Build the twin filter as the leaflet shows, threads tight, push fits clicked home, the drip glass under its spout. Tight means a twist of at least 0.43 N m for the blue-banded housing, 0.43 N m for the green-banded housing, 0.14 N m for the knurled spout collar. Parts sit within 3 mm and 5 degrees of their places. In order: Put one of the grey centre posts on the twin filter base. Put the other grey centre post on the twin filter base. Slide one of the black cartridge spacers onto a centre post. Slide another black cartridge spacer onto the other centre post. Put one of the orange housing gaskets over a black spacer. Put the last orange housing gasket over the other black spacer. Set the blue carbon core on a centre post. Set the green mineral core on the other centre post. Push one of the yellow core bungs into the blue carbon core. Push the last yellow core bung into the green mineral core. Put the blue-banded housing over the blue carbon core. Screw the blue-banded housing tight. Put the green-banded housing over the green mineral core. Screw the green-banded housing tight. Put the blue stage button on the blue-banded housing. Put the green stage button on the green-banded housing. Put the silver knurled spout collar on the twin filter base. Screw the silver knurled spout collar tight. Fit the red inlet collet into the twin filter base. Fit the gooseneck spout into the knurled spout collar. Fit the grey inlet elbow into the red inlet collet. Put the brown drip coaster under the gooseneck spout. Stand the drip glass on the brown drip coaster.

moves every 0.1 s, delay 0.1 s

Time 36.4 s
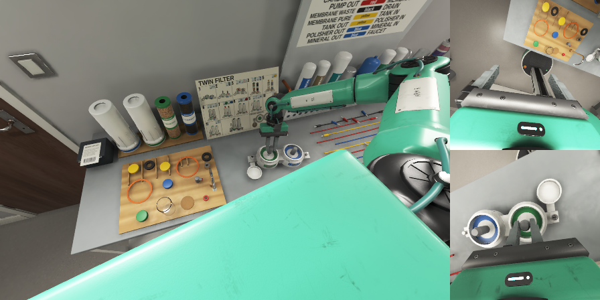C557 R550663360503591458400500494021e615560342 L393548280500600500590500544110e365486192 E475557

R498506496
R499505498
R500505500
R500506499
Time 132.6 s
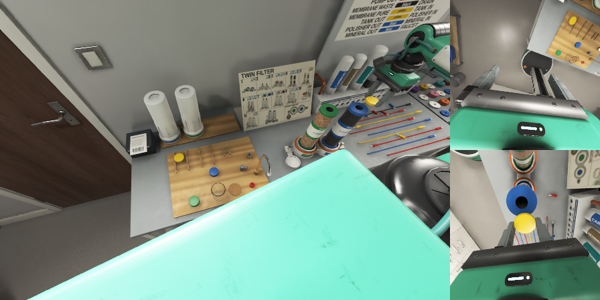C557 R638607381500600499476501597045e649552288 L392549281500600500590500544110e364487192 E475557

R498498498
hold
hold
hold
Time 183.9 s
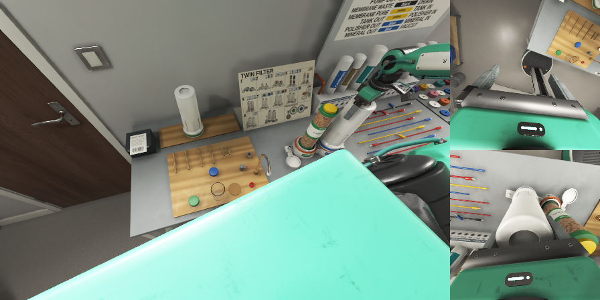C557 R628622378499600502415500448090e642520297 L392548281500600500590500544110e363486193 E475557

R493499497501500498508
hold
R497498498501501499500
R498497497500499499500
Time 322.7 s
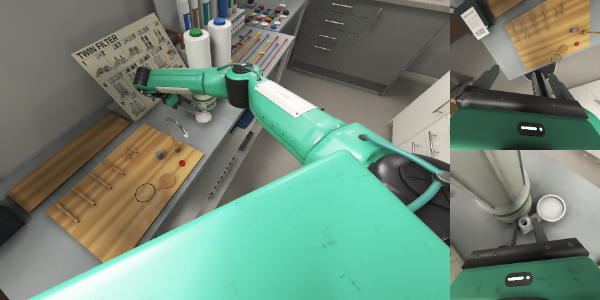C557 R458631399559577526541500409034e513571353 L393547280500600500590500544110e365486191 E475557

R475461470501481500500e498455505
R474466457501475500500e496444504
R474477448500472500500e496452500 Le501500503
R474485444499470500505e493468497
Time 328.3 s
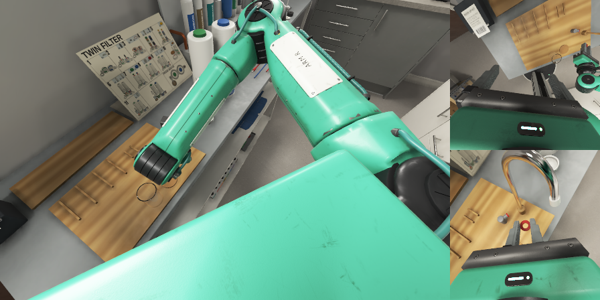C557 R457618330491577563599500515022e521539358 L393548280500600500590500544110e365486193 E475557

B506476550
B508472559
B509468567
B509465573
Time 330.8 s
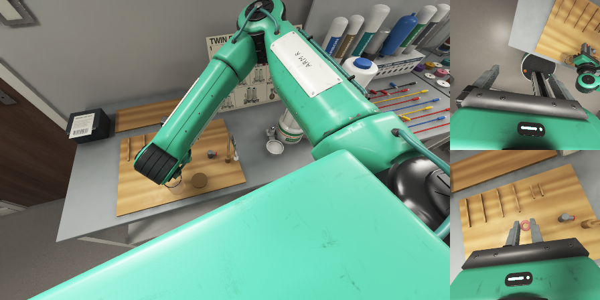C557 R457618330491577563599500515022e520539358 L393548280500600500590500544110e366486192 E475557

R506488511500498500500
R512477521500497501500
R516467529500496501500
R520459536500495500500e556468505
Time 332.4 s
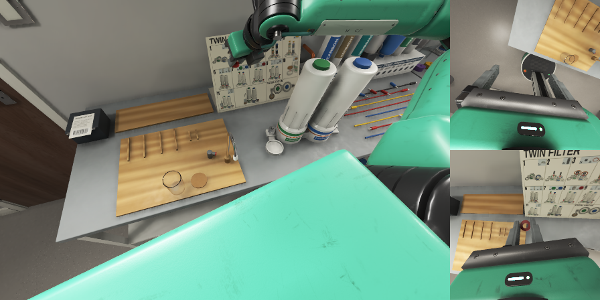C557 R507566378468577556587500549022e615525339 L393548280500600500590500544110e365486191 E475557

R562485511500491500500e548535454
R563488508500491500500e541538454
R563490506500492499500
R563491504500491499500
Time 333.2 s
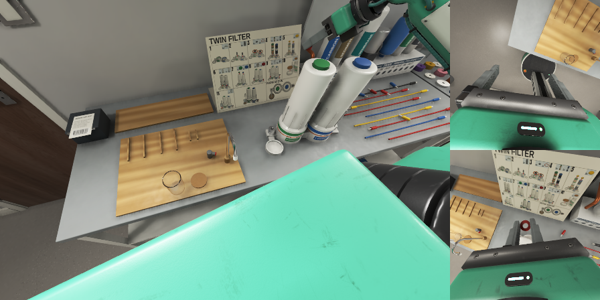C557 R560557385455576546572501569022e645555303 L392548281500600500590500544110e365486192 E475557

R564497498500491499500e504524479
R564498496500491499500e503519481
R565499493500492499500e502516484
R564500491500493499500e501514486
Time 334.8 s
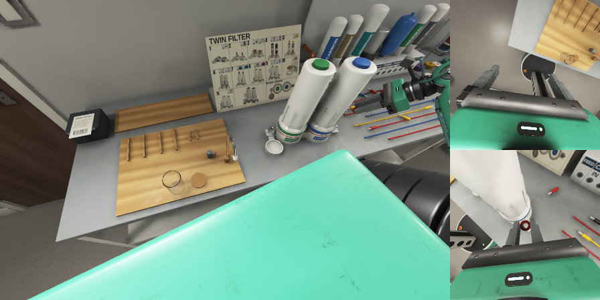C557 R617609370442576528544501590022e643592265 L392548281500600500590500544110e365486192 E475557

R499535498e495510494
R499524499e496507497
R499516499e497505498
R500512498
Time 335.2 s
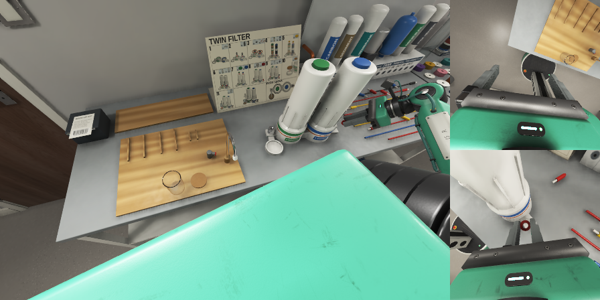C557 R617624370442576528544500590022e641596262 L392548281500600500590500544110e365486192 E475557

R500509498
R500505499
R500502499
hold
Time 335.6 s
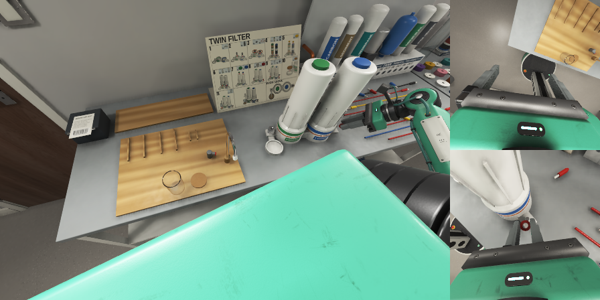C557 R617627370442576528544500590022e640597262 L392548281500600500590500544110e365486192 E475557

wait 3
R499499499
R498499498
hold
hold
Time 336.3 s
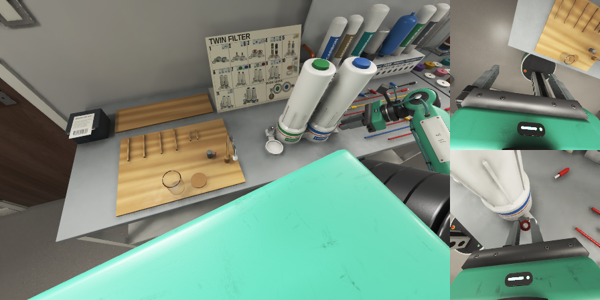C557 R617627370442576528544500590022e640597261 L392548281500600500590500544110e365486192 E475557

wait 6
R496499502500500499500
R493499505
R492499507499500498500
R493500507
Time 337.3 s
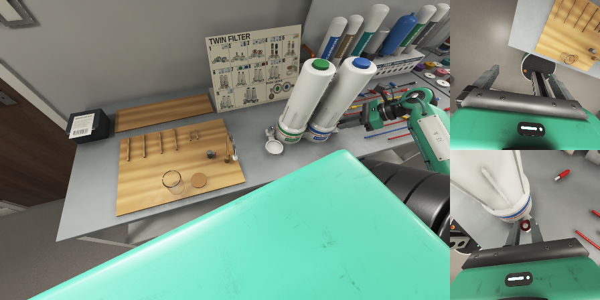C557 R615628371443577528544500590022e641597262 L392548281500600500590500544110e365486192 E475557

R495502504e500501506
R498504501e498504502
R499506499e498504500
R500507499e499502500
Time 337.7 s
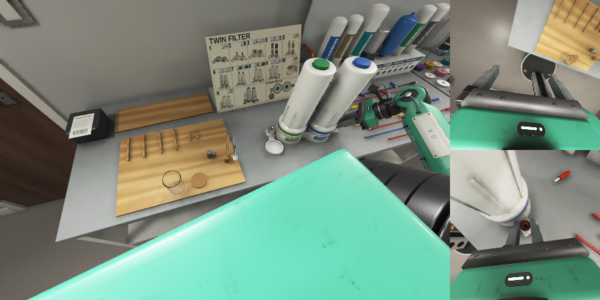C557 R614629373444578527544500590022e641597265 L392547281500600500590500544110e365486192 E475557

R500505498e499501500
Re499501500
hold
hold
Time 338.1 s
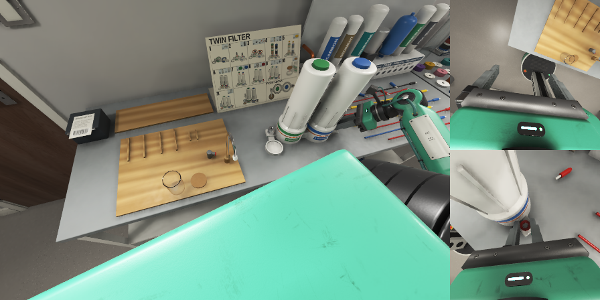C557 R614631373444578527544500590022e640597264 L392548281500600500590500544110e365486192 E475557

R500503499
R499507499
R499509499
R499509499
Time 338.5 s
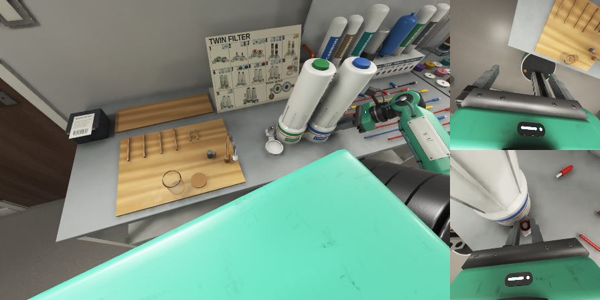C557 R614633373444578528544500590022e640598264 L392548281500600500590500544110e365486192 E475557

hold
R500503499500500499510
hold
hold
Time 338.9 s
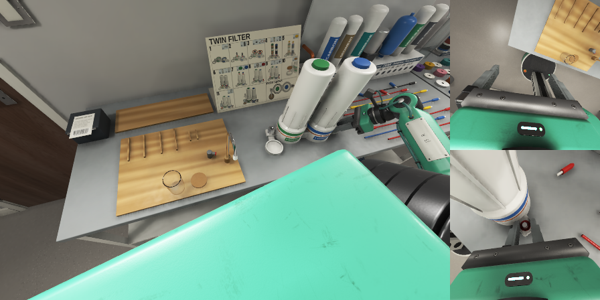C557 R614635373444578528544500590032e640598265 L392548281500600500590500544110e365486193 E475557

R499501499
R500500499
R501496498
R504490497e500500499
R508479492e501498496
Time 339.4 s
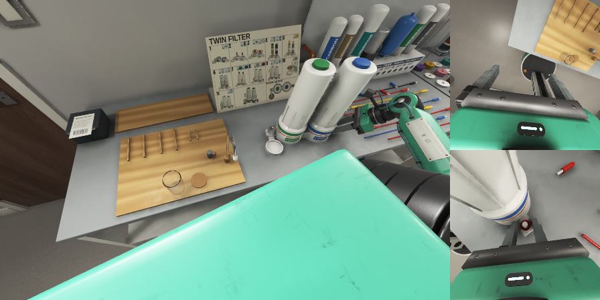C557 R614635373444578528544500590032e640598264 L392548281500600500590500544110e365486192 E475557

R511470485e502496491
R512467472e502495480
R511469462e499498470
R509475459e496500468
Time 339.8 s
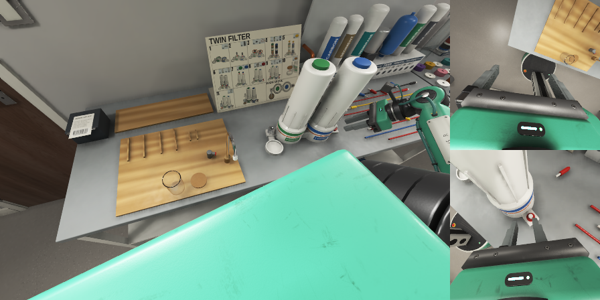C557 R619623364444578528544500590032e641596259 L392548281500600500590500544110e365486192 E475557

R507482463500500500496e495501471
R504488473e496500479
R502492483e498500488
R501496492
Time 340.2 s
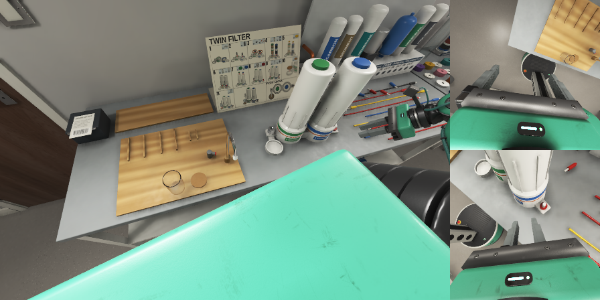C557 R621616352444578528544500590028e639597247 L392548281500600500590500544110e365486193 E475557

hold
R500499499
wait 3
B500501497
B499505490
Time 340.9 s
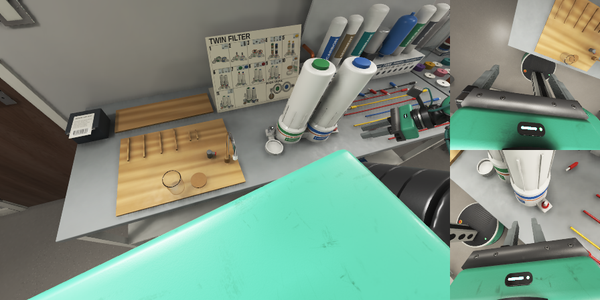C557 R621615351444578528544500590028e639596246 L392548281500600500590500544110e365486192 E475557

B498511478
R499498498500500500500 B497516466
B497521455
R499498498 B497526446
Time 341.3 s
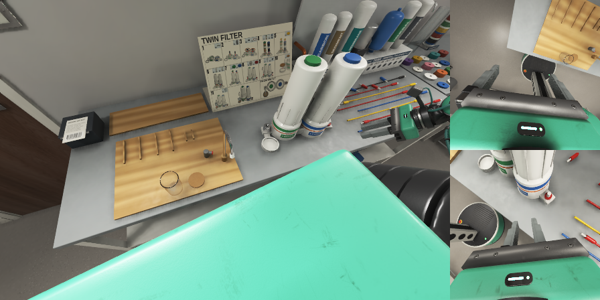C557 R621616350444578527544500590028e638596245 L392547281500600500590500544110e364486192 E475557

B497530437
B496533430
B496536425
B496538421
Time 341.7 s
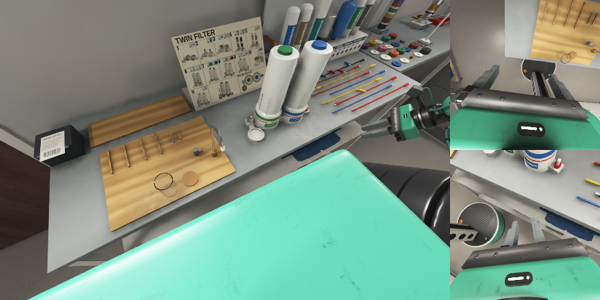C557 R621615350444578527544500590028e639596246 L392548281500600500590500544110e365486192 E475557

B496538420
B496538420
B496537421
B496535425
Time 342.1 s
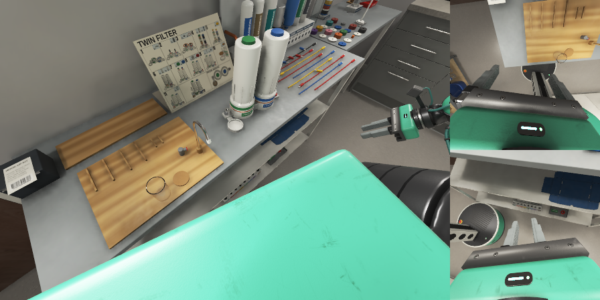C557 R621615351444578527544500590028e639596246 L392547281500600500590500544110e365486193 E475557

B496532431
B496529439
B497525447
B497520457
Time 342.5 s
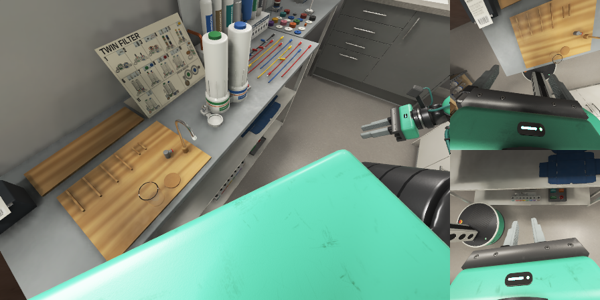C557 R622615351444578527544500590028e639596246 L392548281500600500590500544110e365486193 E475557

B498515468
B498510480
B499504491
hold
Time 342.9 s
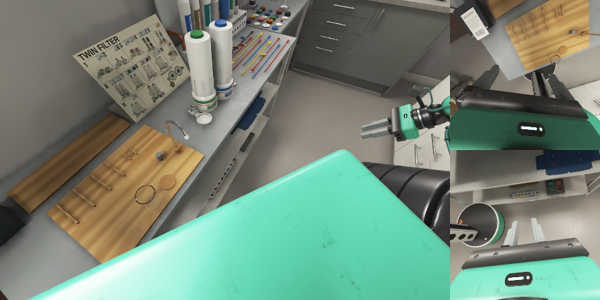C557 R622615351444578528544500590028e639596245 L392548281500600500590500544110e365486193 E475557

hold
hold
hold
hold
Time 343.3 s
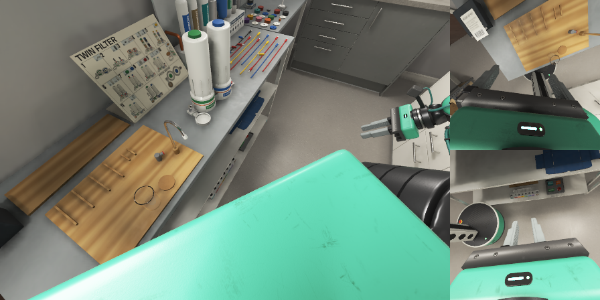C557 R621615350444578527544500590028e639596246 L392547281500600500590500544110e364486192 E475557

Re503493498
Re508481494
Re512471492
Re513467492
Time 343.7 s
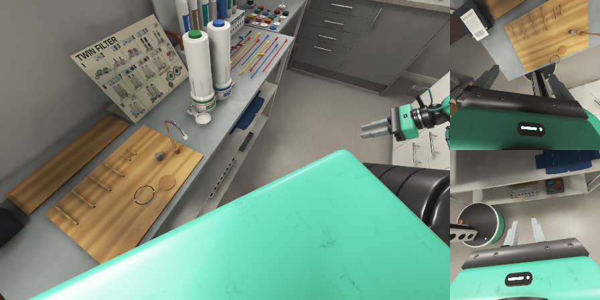C557 R621615351444578527544500590028e640593245 L392548281500600500590500544110e365486192 E475557

R500498499e512467494
Re510468495
R500498499e509467496
Re509465498
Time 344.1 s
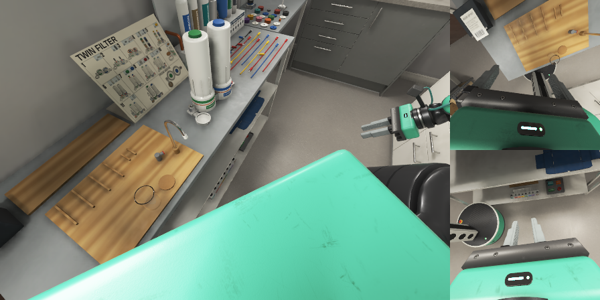C557 R621615351444578527544500590028e645579242 L392547281500600500590500544110e365486192 E475557

R500498498e507468498
R500498498e506468500
Re504477501
hold
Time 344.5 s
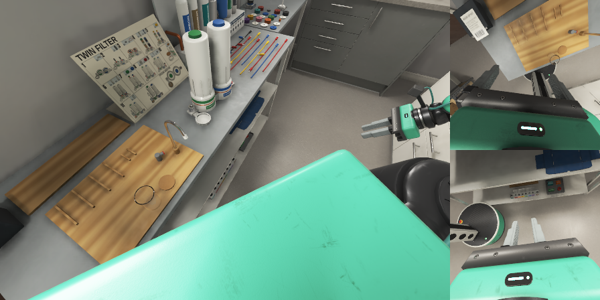C557 R621615350444578527544500590028e648565242 L392547281500600500590500544110e365486192 E475557

hold
hold
R494498502
R486497506
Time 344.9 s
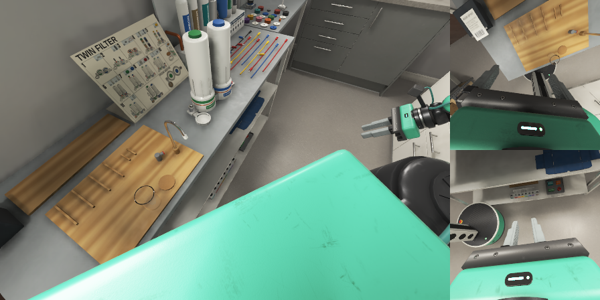C557 R621615350444578527544500590028e649563242 L392547281500600500590500544110e365486192 E475557

R471495512
R458493518501500499500
R447490522e505496528
R442488524
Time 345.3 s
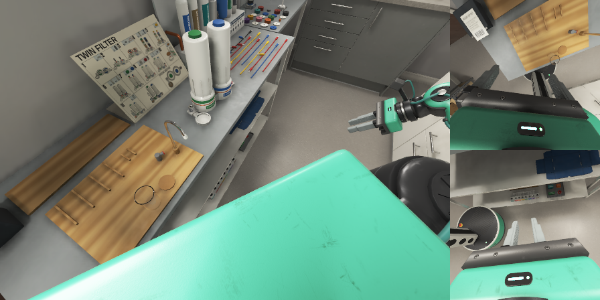C557 R608613357444578528544500590028e650561248 L392547281500600500590500544110e365486192 E475557

R440485523
R440484521500501500500
R440481519500505501500e501492541
R441478517501510501500e499493539
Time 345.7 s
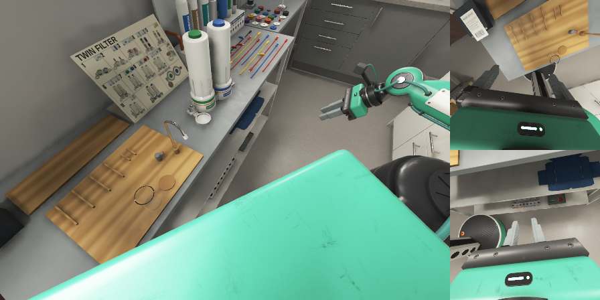C557 R582608366445579528545500589028e652557264 L392548281500600500590500544110e365486192 E475557

R441475515502513501500e496493542
R441473513501513501500e493493548
R442471511501514501500e491492551
R442468509501515501500e486492556
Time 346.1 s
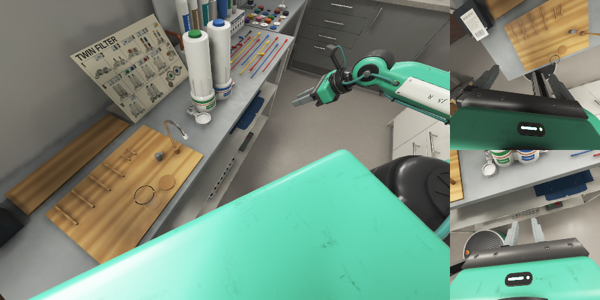C557 R557597373450578538560500580028e651554282 L392547281500600500590500544110e365486192 E475557

R442468506501516501500
R442467504502516502500
R443469500502516502500
R442469497502516502500
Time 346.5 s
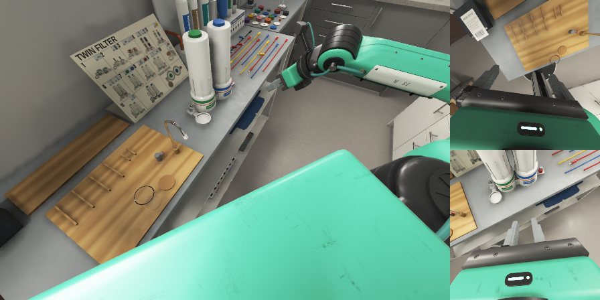C557 R536586375457577547574500567028e643550307 L392547281500600500590500544110e365486192 E475557

R442471493501517501500e446477572
R441474489501517501500e435472570
R440478484502517501500e426469565
R440483480502517501500
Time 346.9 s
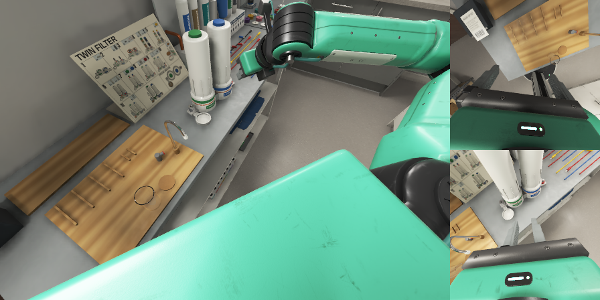C557 R508573371470575559589499546028e622541336 L392547280500600500590500544110e365486192 E475557

R442489475501517501500
R443494470501516501500e404477538
R445502465502516501500e402475527
R448508462502516501500e401462511
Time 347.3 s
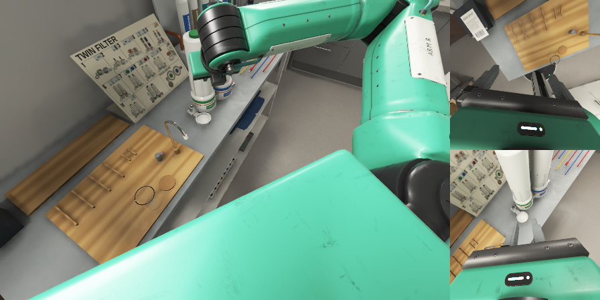C557 R487570362483574565597500526028e585530357 L393548280500600500590500544110e365486191 E475557

R451515460501516501500e403451495
R454519459501515501500e404447479
R457525458501515501500e406459471
R460530460501515500500e410477468
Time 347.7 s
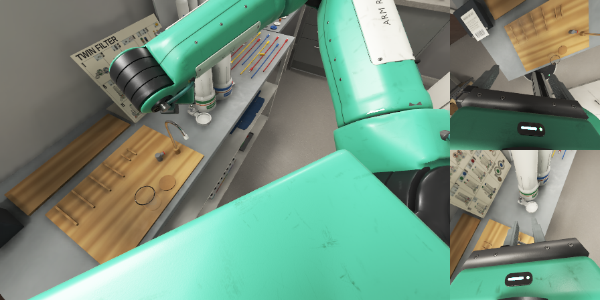C557 R464577344500572569600500500028e544511356 L393548280500600500590500544110e366486191 E475557

R463538463500514500500e417498470
R467544468500513501500e428519477
R476550479500513501500
R484552491501511500500
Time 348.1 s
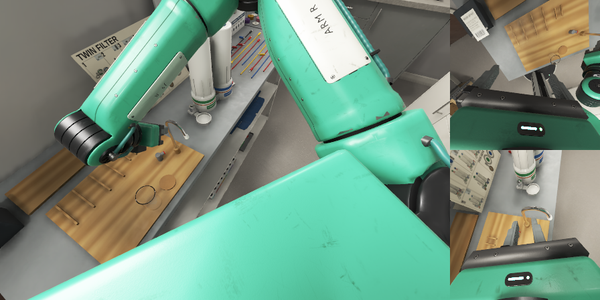C557 R449594330515571568598500479028e509509344 L393548280500600500590500544110e366486192 E475557

R495544502500508500500
R502532509500506500500
R505520512500504501500
R505513510500502501500
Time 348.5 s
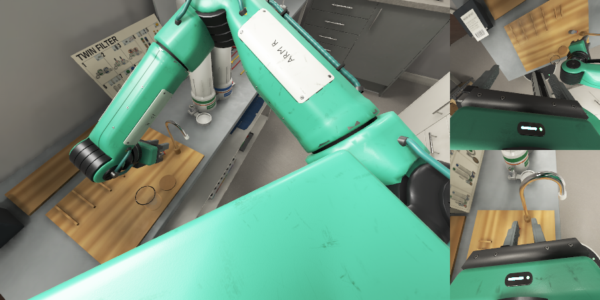C557 R447612331524571567594499467028e498523343 L393548280500600500590500544110e366486192 E475557

R504507507
R503504504
hold
hold
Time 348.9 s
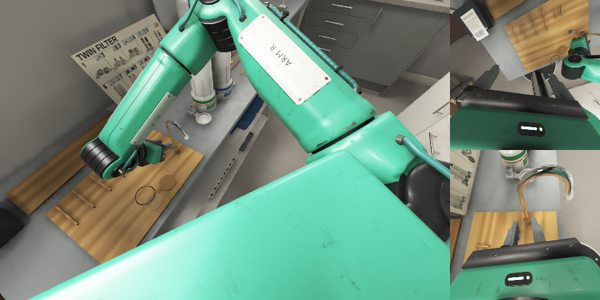C557 R448615334524571566594500466028e498526345 L393548280500600500590500544110e366486192 E475557

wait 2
R502499500
R503499500
R503499500
hold
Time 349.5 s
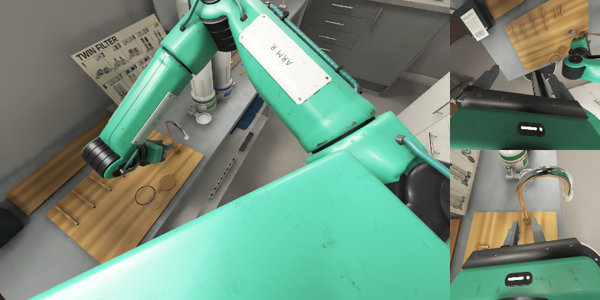C557 R448615334524571566594500466028e499526345 L393548280500600500590500544110e366486192 E475557

hold
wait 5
R503505504
R505510509
R508516514
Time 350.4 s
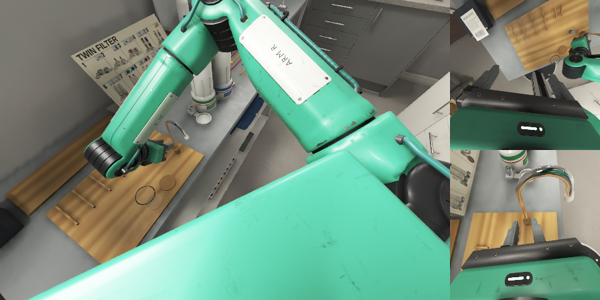C557 R449616336524571566594500466028e499526345 L393548280500600500590500544110e366486192 E475557

R508518517500501500500
R508516515
R506511511
R504506505
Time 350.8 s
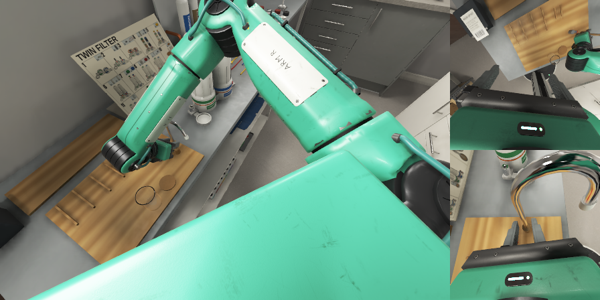C557 R451623342525571566594500465028e502530348 L393548280500600500590500544110e366486192 E475557

R502502501500500500472
hold
hold
hold
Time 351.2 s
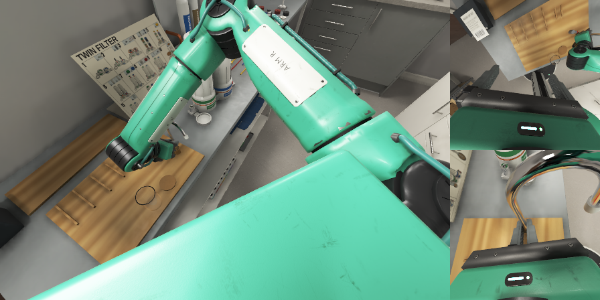C557 R452624343525571566594499465008e502531348 L393548280500600500590500544110e366486192 E475557

R501498500
R501492500
R501484500e502488498
R501478500
R502476502
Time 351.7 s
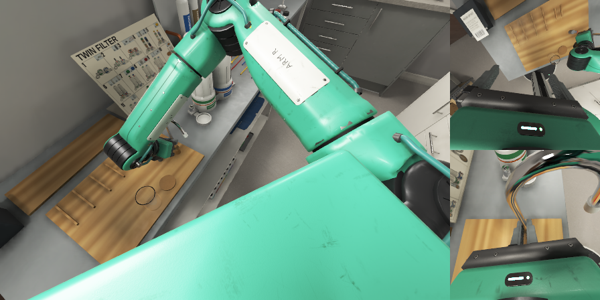C557 R451621343525571566594499465008e503528348 L393548280500600500590500544110e366486192 E475557

R505479512501502500500
R508483526501505500500
R512486541500509500500
R515486552500511500500
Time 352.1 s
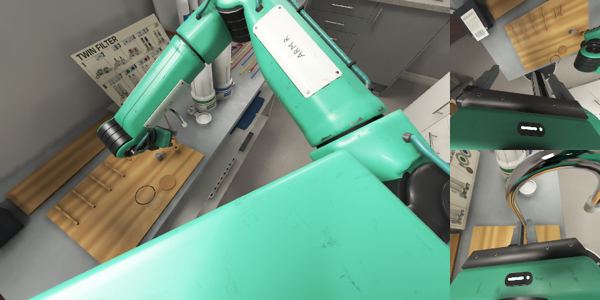C557 R453613348527571565593500462008e507523349 L393548280500600500590500544110e366486192 E475557

R518491558500511500500
R520497559500510500500
R520500558e521503509
R518499553
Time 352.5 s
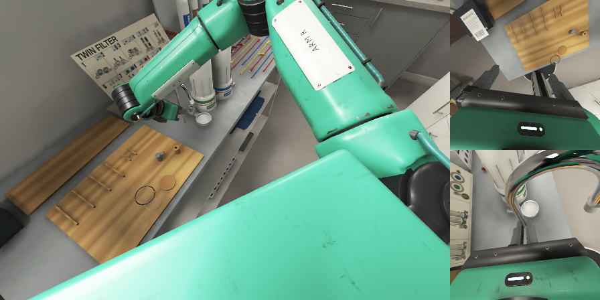C557 R459609372537571560585499448008e518523354 L393548280500600500590500544110e366486191 E475557

R514497541
R511498529
R508499518
R505501512
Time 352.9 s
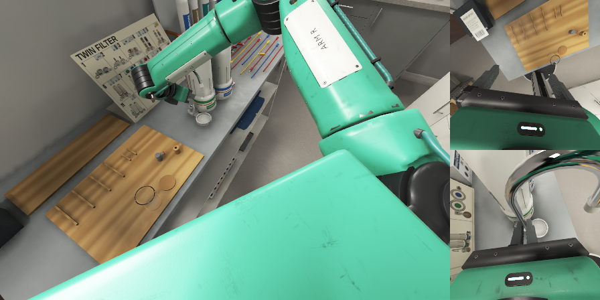C557 R465609390538571560585499447008e525523357 L393547280500600500590500544110e366486191 E475557

R503503506
R502506502
R501505500
R501503499
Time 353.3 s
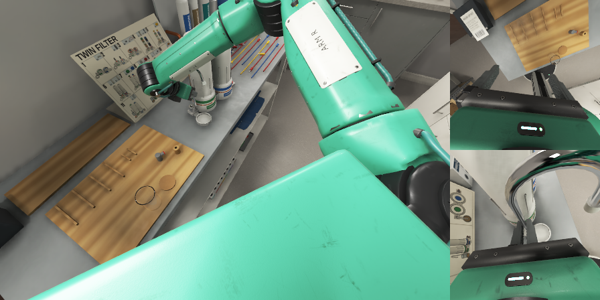C557 R466611394538571560585500447008e527524357 L393547280500600500590500544110e366486191 E475557

hold
hold
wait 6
R499500502
R496502505
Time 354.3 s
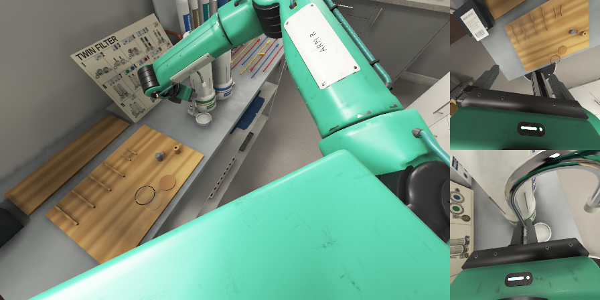C557 R466612394538571560585500447008e526525357 L393547280500600500590500544110e366486191 E475557

R491504510
R488505513
R490504512
R494503508
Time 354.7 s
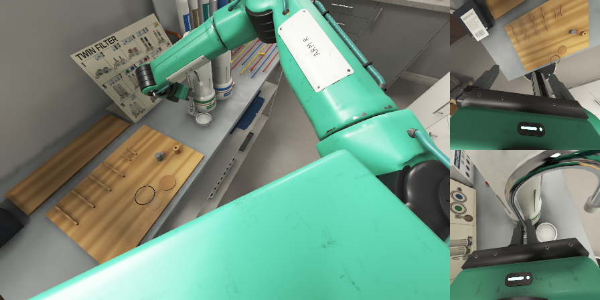C557 R462614398538571560585499447008e523528357 L393547280500600500590500544110e366486191 E475557

R498502503
R500503500
R501504499
R501505500
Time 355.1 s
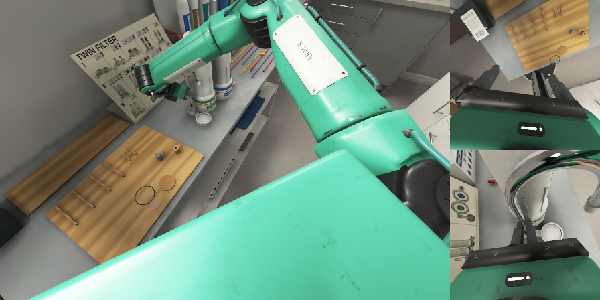C557 R460615400537571560585500447008e521530357 L393547280500600500590500544110e366486191 E475557

R502505500
R502505499
hold
hold
